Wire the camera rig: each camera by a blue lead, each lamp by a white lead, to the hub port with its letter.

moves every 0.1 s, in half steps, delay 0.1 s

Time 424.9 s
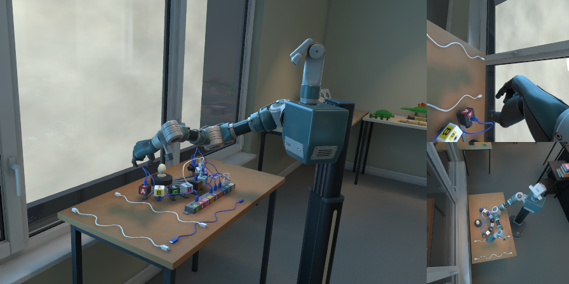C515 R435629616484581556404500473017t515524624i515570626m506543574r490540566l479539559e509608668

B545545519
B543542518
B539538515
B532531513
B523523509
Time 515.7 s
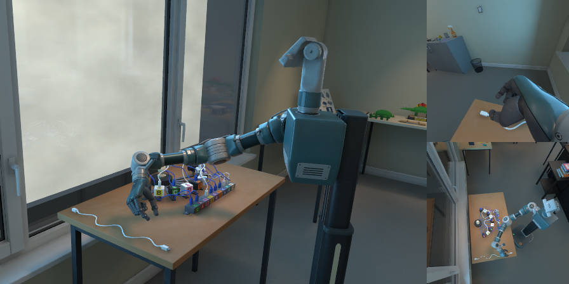C515 R458652550560572464449500414016t515525625i515569625m507543574r490541566l479539560e514610622

R512562491
R507532495
hold
hold
R502498499
hold
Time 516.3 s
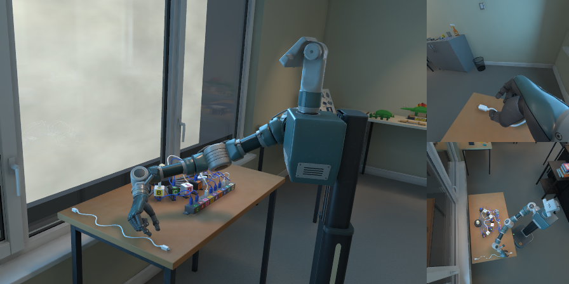C515 R459663549561571465451500413016t515525625i515569625m507543574r490541566l479539560e515614614

hold
R519510489498502501500e507508514
R538522477496502501500e522526524
R546530474494502502500
R540530476495502504500
R528530483497502503500
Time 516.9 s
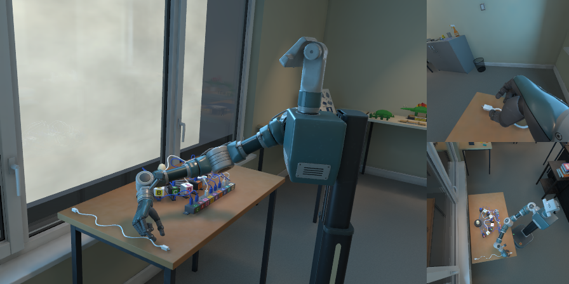C515 R465667546560571463450497414016t515525625i515569625m507543574r490541566l479539560e519618618

R515526490496502501500
R505520496
R504518499
R503514497
R504510499
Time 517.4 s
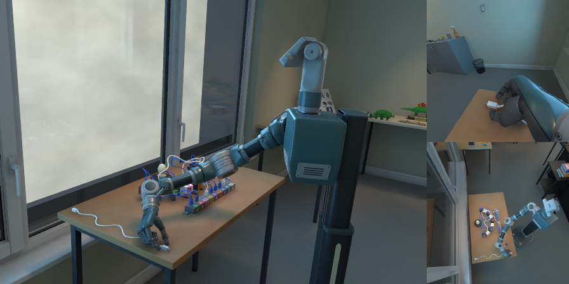C515 R468674543559570460449495414016t515525625i515569625m507543574r490541566l479539560e522623618

R504508499
Rt497499500
Rt495499500
R504506499
Rt496502500i500497500
Rt496504500i500495500
R504504499t497505500
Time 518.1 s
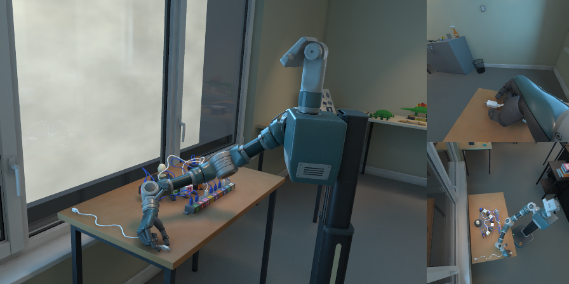C515 R468675543559570460449495414015t518526625i515568626m507543574r490541566l479539560e522623617

Rt497505500i500494500
R504506499t497505500i501494500
Rt497505500i501494500
Rt497506500i501493500
Rt496506500i500494500
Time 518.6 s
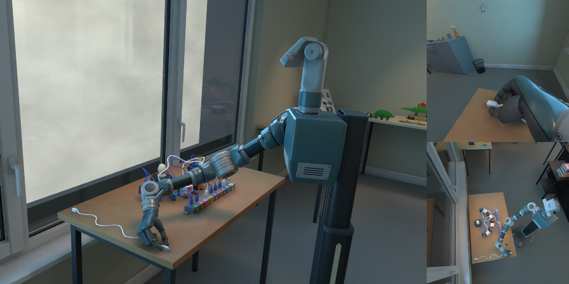C515 R468675543559570460449495414005t519531625i516560626m507543574r490541566l479539560e522623617

Rt496507499i500494500
Rt496506498i500494498
Rt498514495i502487495m500500498r500500498l500500498
Rt499521492i504480491m500500497r500500497
Rt499523491i504478490m500500497l501500497
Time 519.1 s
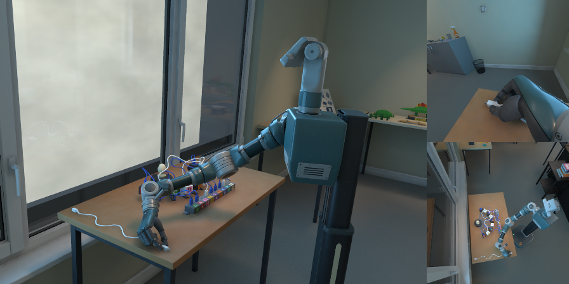C515 R468675543559570460449494414000t518534625i516557626m507543573r490541565l479539559e522623617

Ri502477489m500500497r500500497
Rt499522491m500500497r500500497l501501497
Ri502477490m500500497
Rt500523491m500500497r499500497l500500498
R503500501m500500497l500500498
R503480501m500500497r500501497l500500498
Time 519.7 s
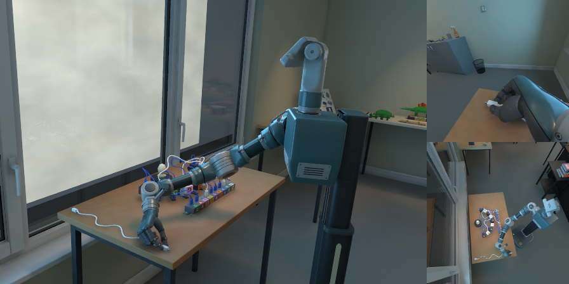C515 R468675543559570460449494414000t518535625i516556626m507543567r490541560l479540555e522623617

R500450500503500503500
R498416501505500509500t501519493i504480492m500501498r500501498l500501498e492472546
R497394503510500515500t500513496i502487495m500501498e489458555
R491378510515500524500t500511497i502489496r499501498e484444559
R485374518521500533500t500512496i502488495m500501499l500501499
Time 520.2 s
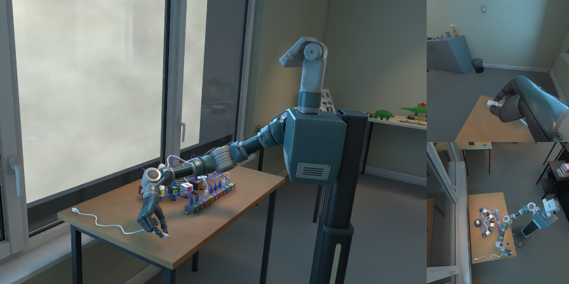C515 R468660544555575463449495414001t518535625i516556626m507544564r490541557l478541552e521618627

R485388535525502540500t500515495i502485494r500502499
R491410550529502543500t501517494i503483494
R502440568529502543500t501519494i504481493
R516466582529502545500t501521492i504479491
R530486598529502545500t501522491i502477489
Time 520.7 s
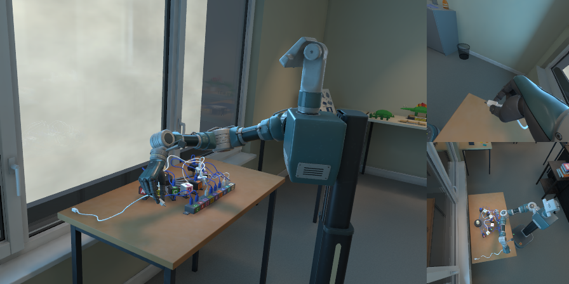C515 R464635556524596482449497414001t518535625i518557626m507545563r490543556l478542551e520602644

R541494609529502543500i500476489e572470595
R551500613527502539500t503522492i502477490
R557502613527502537500
R563508611523500534500
R565512610523500532500
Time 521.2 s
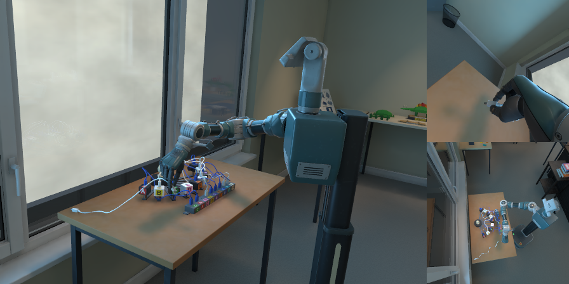C515 R473633586485599507448498415001t517535625i519557626m507545563r490543556l478542551e540594669

R567518610522502530500t504522491
R567526610521502528500
R568534607519502527500
R566540601519502527500
R557542583517502523500t503519493i501479491
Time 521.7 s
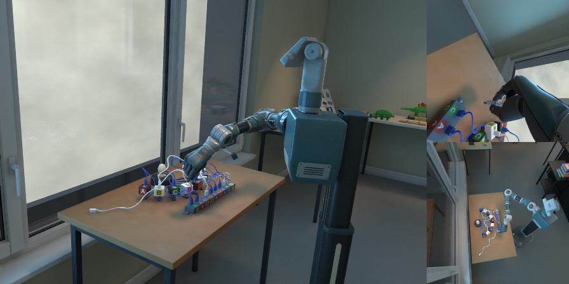C515 R489639616459588524447499415000t519536624i519557626m507545563r490543556l478542551e575584685

R546540566516500520500t503521492i501477489
R541542557513500519500t503520493i503479491
R535548547513500519500t500518493i503481492
R527554533513500519500t498512497i502488496m500500499
R518552519510500515500t497510497i502490496
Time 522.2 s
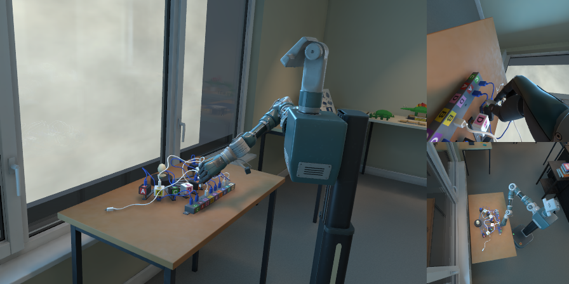C515 R500650635444575535446500416000t522535625i516556626m507545563r490543556l478542551e592571686

R509544507506500511500i502489496
R503530501
R499514498
hold
hold
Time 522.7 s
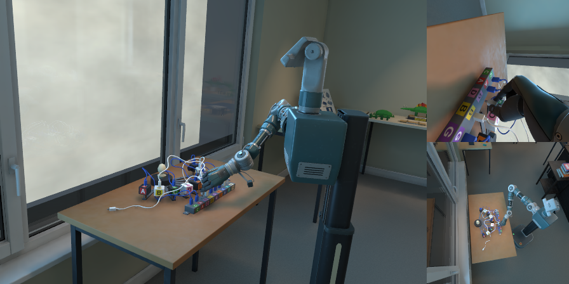C515 R503660638438569539446499416001t520535625i516557626m507545562r490543556l478542551e590575686

hold
hold
hold
R499496498
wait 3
R503502497503492497500
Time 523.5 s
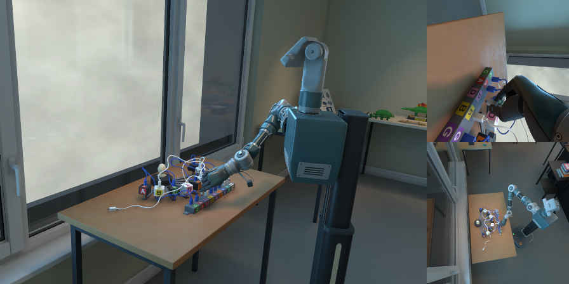C515 R502660638438568539446499416001t520535625i516557626m507545562r490543556l478542551e590575686

R505504496506484493500t498511497m500500501
R506506498508480493500
R506506498508482493500
R503506497505488496500
R499504496
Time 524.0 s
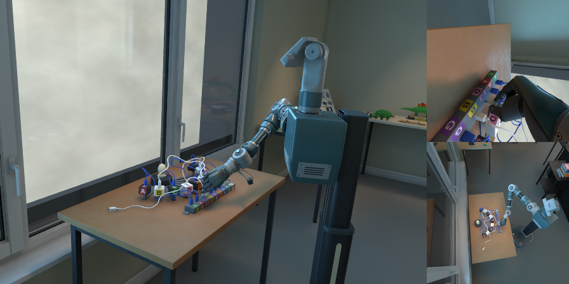C515 R503661638437570534458507409002t519534625i516557626m507545563r490543556l478542551e591574686

R499504496
R497502497
R497502497
R497500497
R497500497
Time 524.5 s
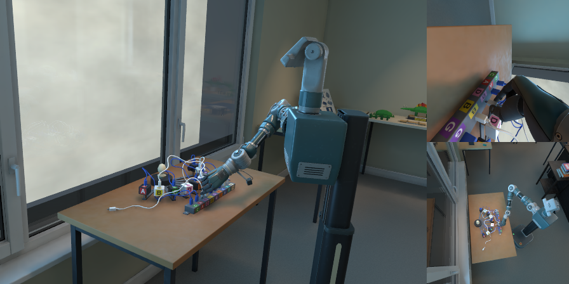C515 R502662638437570534459507409002t519534625i516557626m507545563r490543556l478542551e590575686

R495500498
hold
hold
R501500497
R503502497
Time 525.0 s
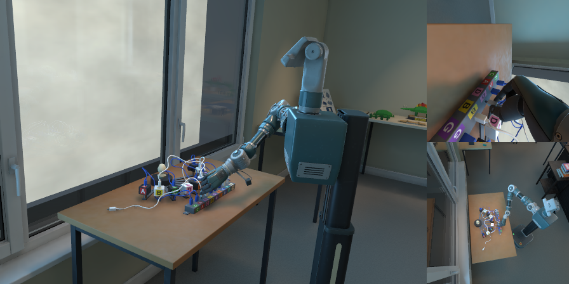C515 R502662638437570534459507409002t519534625i516557626m507545563r490543556l478542551e590576686

R504502499
R504502499t499512496i502487496
R502502499t499514495i502485494
Rt500516494i503483493
Rt500518494i504480492
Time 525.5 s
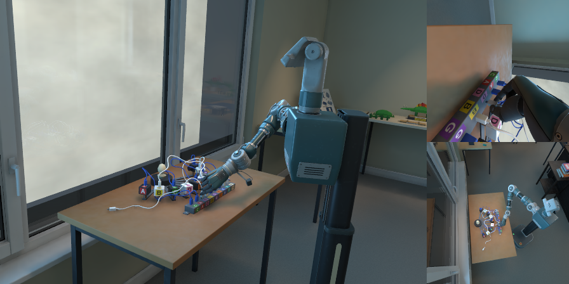C515 R502663638436570533459507409001t518535625i516557626m507545563r490543556l478542551e590576686

Rt500520492i504479491
Rt501522492i503477490
Ri499476489
Rt503519493i503479491
Rt503516495i503483494
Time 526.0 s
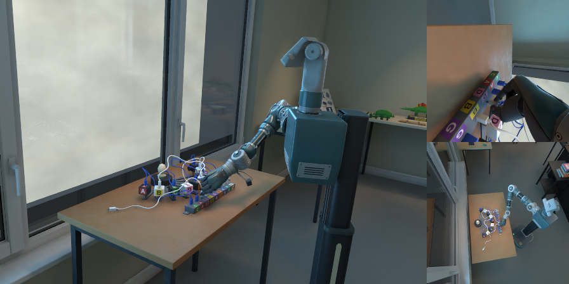C515 R502663638437570533459507409001t517535625i517557626m507545563r490543556l478542551e590576686

Rt503518494i502481492
Rt503522491i503476489
R500504500t503525490i504474488
R500506500501500497500t502518494i503482493m500500499
R500506500498500490500t502516494i503483493
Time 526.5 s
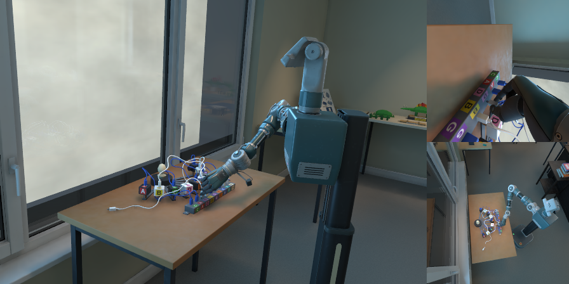C515 R502663638437570534459507409001t518535625i516556626m507545563r490543556l478542551e590576686

R499504503493502481500t503520493i504479491
R499504503490502478500t503523491i505476489
R497504503490500478500t503527489i505473487
R499504503490500480500t504530487i506470485
R498504501490500480500t504531486i507469484
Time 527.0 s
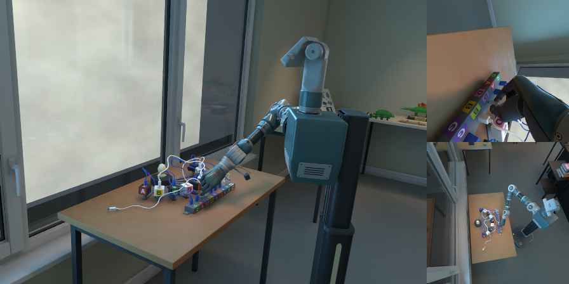C515 R502663638448581529460507408001t518535625i516556626m507545562r490543556l478542551e589575686

R500504500492500478500
R502506499493500481500
R504510499
R506514500
R506516500
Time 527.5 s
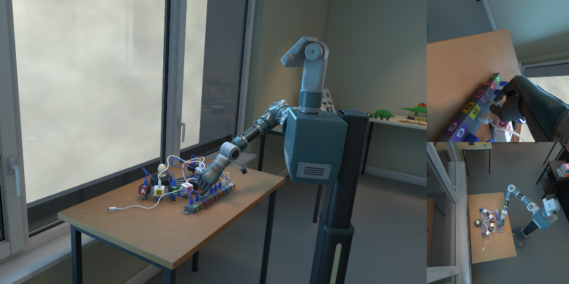C515 R502664638458588524461506408000t518535625i516556626m507545562r490543556l478542551e588576686

R504516500
R501518504
R502520506
R507520506
R510522505t501531486
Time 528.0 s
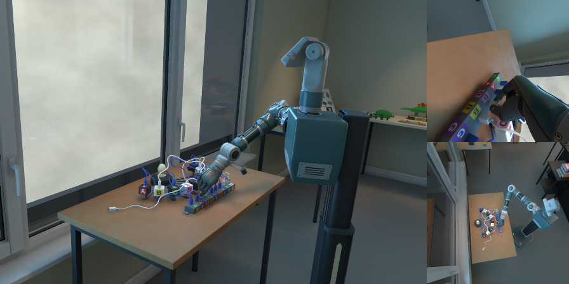C515 R501664638458587523461506408000t518536624i516556626m507545562r490543556l478542551e587576686

R512522504
R510522503
R506522500
R504520500
R499520503
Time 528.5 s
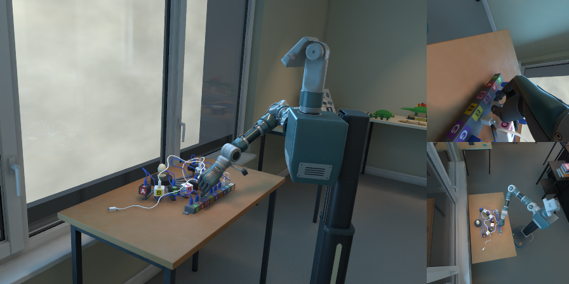C515 R502665638458587523461506408000t514536624i516557626m507545562r490543556l478542551e588576686

hold
R498518507
R501518508
R503516507
R505512507
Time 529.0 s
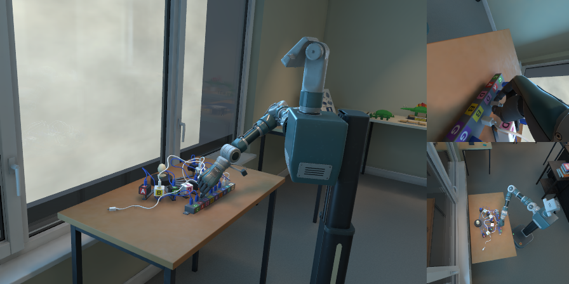C515 R502666638458588523461506408000t513537624i516557626m507545562r490543556l478542551e587577686

hold
hold
R501506502t504522492i505476490
R499502498t501507498i501493498
R499500498t500499500i500501500
R499500498t500499500i500501500
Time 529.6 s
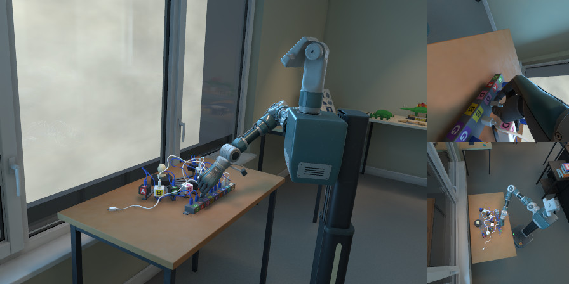C515 R502666638459588523461506408001t513536624i516558626m507545562r490543556l478542551e587577686

R499498498t500498500i500501500
R500492496t500498500i500501500
R506472493500500500500t500494500i499506499m500500502r500499502l500499501
R510446492t501490500i499511498m500500504r500498504l500498504
R511416489499506496500t502492500i500508499m499498508r500496505l501497504
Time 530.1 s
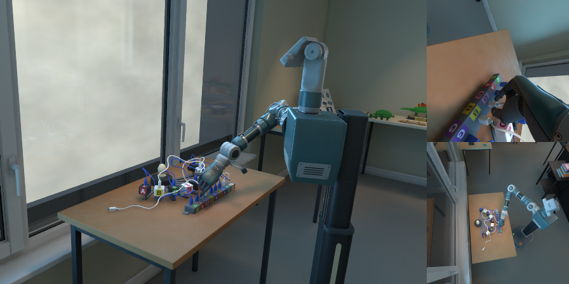C515 R502662638459588524461507408008t513531624i515563626m507545563r490543557l478541551e588576686

R507396485495516493500i500504500m499499504r500498506l501499505
R491386482491528488500m500498505r500500504
R470390481487540483500i500499500m500499504r500501503l500500503
R451412484485546482500r500500502
R439438486485546482500m500500502r500500502l500500502
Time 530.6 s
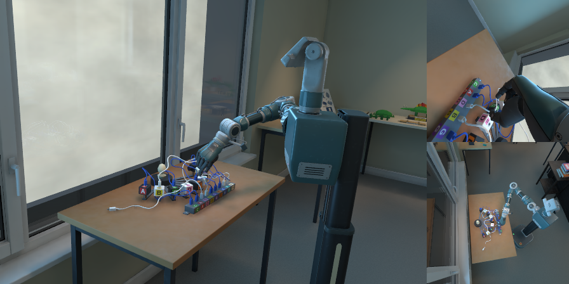C515 R500635634474593525442506419017t514524624i515569626m506543572r490541564l478539558e592570686

R432462489483546483500m500501502r500500502e425534498
R428476491479548484500e423528493
R426486491479548489500e426522489
R428494491479546491500e430526485
R429498488478546491500e436528483
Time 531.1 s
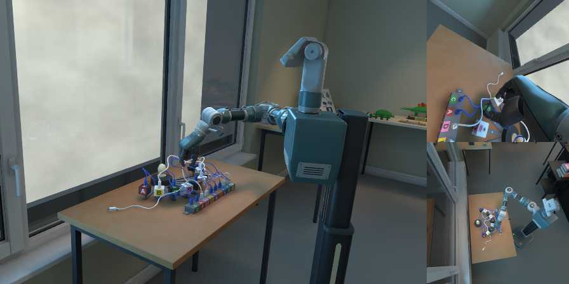C515 R482628632497599514414505449017t514524624i515569625m506543574r490541566l478539559e573578685

R431502487476548494500e442520483
R433502487477548496500e446518482
R437500485478548498500
R439502484477546500500
R439502486475546503500
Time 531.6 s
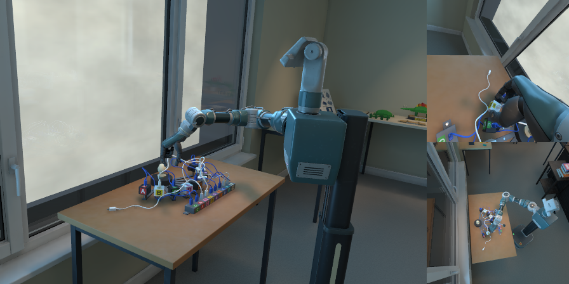C515 R464628628504600491401503489017t514524624i515569625m506543574r490541566l478539559e557584680

R439500486476548505500
R441498484477548507500
R444500482478548508500
R447504484478548508500
R449508485478548510500
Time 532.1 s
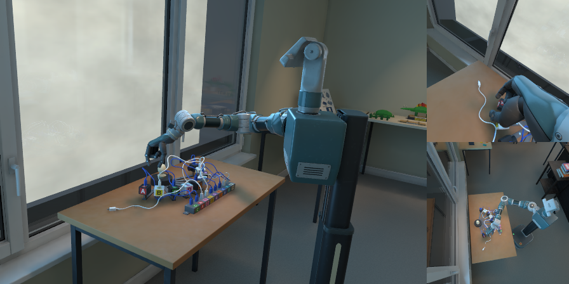C515 R447628623492595470405502531017t514524624i515569625m506543574r490541566l478539559e547589674

R452512486480548514500
R456520485480548516500
R458528484481548518500
R460538485484548519500e476542464
R462548484484548521500e476546458
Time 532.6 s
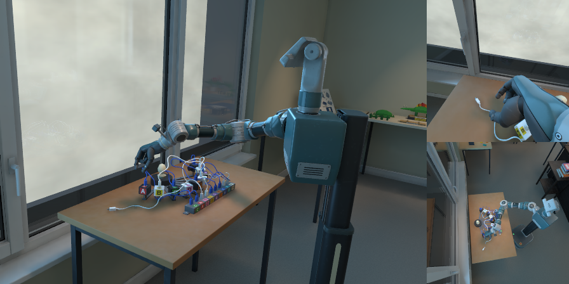C515 R433633620465586462427501568017t514524624i515569625m506543574r490541566l478539559e540598666

R464562484486548520500
R468578482489546521500
R475588484491542521500
R482592487494536517500e488560438
R488578492496522512500e491540452
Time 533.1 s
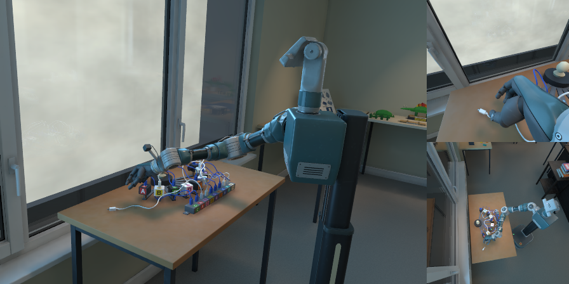C515 R423652616438573472459500591017t514524624i515569625m506543574r490541566l478539559e534614652

R491560493
R497532497501502502500
R501510497500502500500
hold
hold
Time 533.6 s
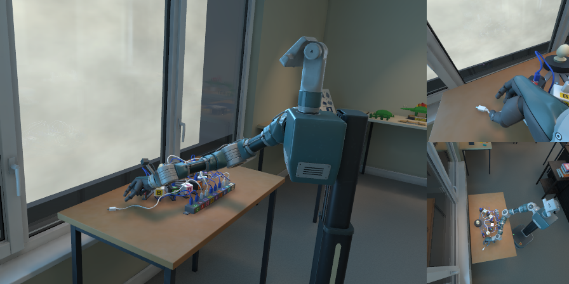C515 R421663616433571476466500594017t514524624i515569625m506543574r490541566l478539559e533620645

R481510490503500501500
R461520482504500500500
R455528476507498502500
R461530481507498502500
R476530488505500502500
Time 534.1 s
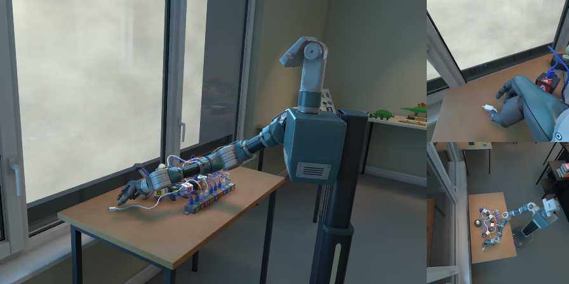C515 R414668612433571478466497594017t514524624i515569625m506543574r490541566l478539559e529621637

R489524493
R499520496
R501516497
R501514497
R502512499
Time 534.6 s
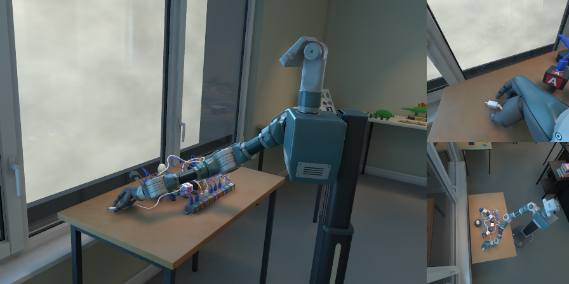C515 R411674611432571479466495594017t515524624i515569625m506543574r490541566l478539559e526622630

hold
R502506499502500499500t498500500
hold
Rt497500500
Rt497501500i500497500
Rt498504500i500495500
R502504499i500495500
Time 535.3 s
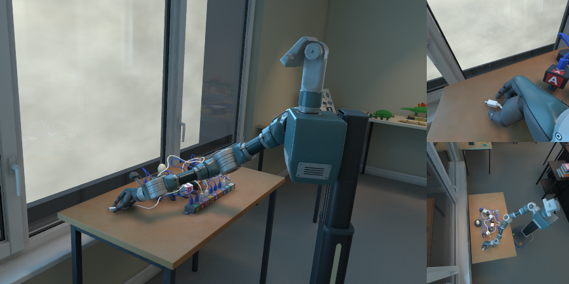C515 R411675611432570479466495594015t517526624i515568625m506543574r490541566l478539559e526622629

Ri500495500
Rt497504500i500495500
Ri500495500
R504504500t497504500i501494500
R504506500t497505500i501494500
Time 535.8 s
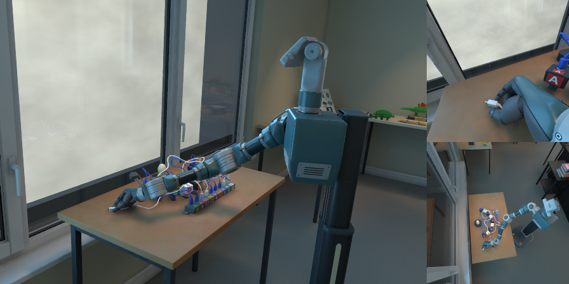C515 R411675611432570479466495594007t518530625i515560626m506543574r490541566l478539559e526622629

Rt497505500i501494500
R503504501t496506500i500494500
Rt497506498i501493498
Rt498516495i503484494m500500498r500500498l501500498
Rt499524491i505477490m500500497r500500497
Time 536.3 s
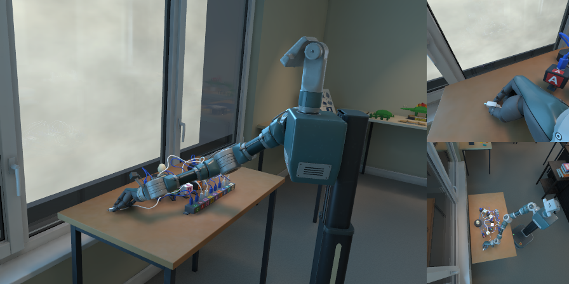C515 R411675611432570479466495594003t519532625i516555626m506543574r490541566l478539559e526622629

Rt499526491i504476490m500500497l501500497
Rm500500497r500500497
R504500500m500500497r500500497l500500498
R504482500501498497500m500500497l500500498e497490514
R504456500503496497500i505476489m500500497r500500497l500500498e498480529
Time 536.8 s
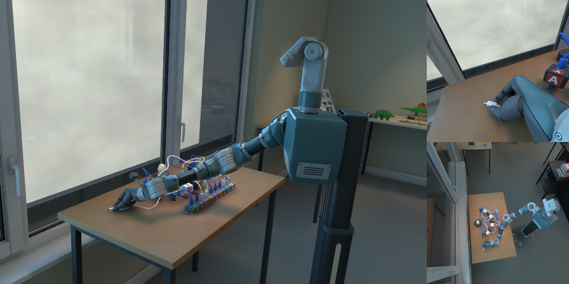C515 R411675611433571479466495594001t518533625i516554626m506544569r490540561l479540555e526622629

R507424502504492492500t499522492i504478491m500500497l500501498e499470543
R516404503505488485500t499515495i503485494m500500497r500501497l500501498e499460554
R526392507509480479500t498514496i502486495m500500497l500501498e500448564
R535392508512472474500t499516495i503483494r499501498l500501498e503440565
R544404509514468469500t499518494i503481493m500501498e506438562
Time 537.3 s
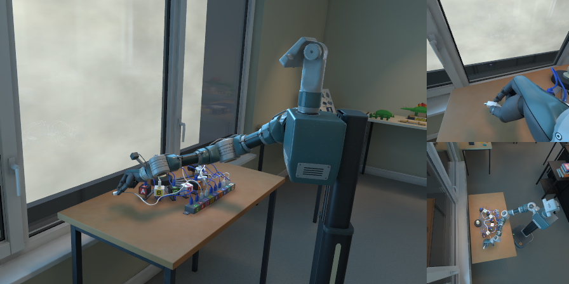C515 R415653613444579476454494589001t517533625i516555626m506544564r491541558l479541552e526614642

R551420511518466468500t501521493i504479491r499501499l500501499
R555436511520466469500t501523492i503477490m500501499
R557446511523466470500t502525491i505475489r500502499
R558458512524466472500
R557466515524464474500
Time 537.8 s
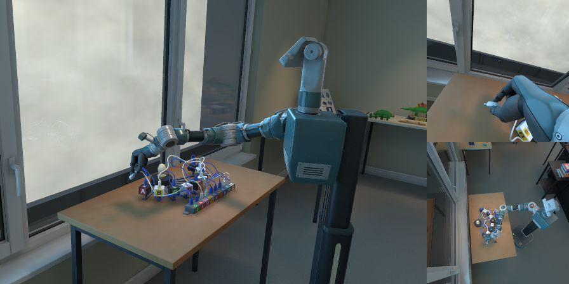C515 R430636616475595480429496570001t517533625i516555626m506545563r490543556l478542551e528600656

R558474517524464478500t501521492i504478491
R559478516525464480500t502523491i505476489
R560480518525462482500t501517494i503482493e529466536
R563482521526462484500t501513496i502487495
R562486524529464487500t501514496i503486495
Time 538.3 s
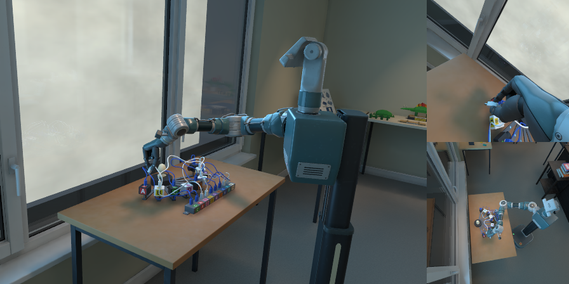C515 R446630622496600498409497541002t517533625i516555626m506545563r490543556l478542551e534591665

R563490526530464489500t501513496i502487495
R562494530533466490500
R565498536533468492500t501514496i502485495
R569504541537468495500i502487495
R571510546537470497500i503485495
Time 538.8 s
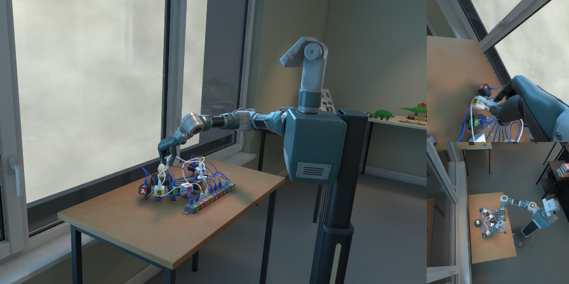C515 R463629632500596527401498510002t517533625i516555626m506545563r490543556l478542551e545586674

R570516551540470498500i502487495
R566524552540472500500i502486495
R558540553539474502500t501513496i502486495
R544554550538474505500i502487496
R529568538534478506500
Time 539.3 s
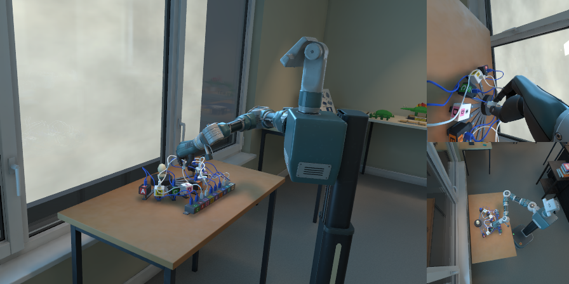C515 R479636648488581558401498483002t517533625i516555626m506545563r490543556l478542551e564583682

R517574523527482505500
R510560509517486504500
R504540500510490503500e502506499
R503518497505494502500
hold
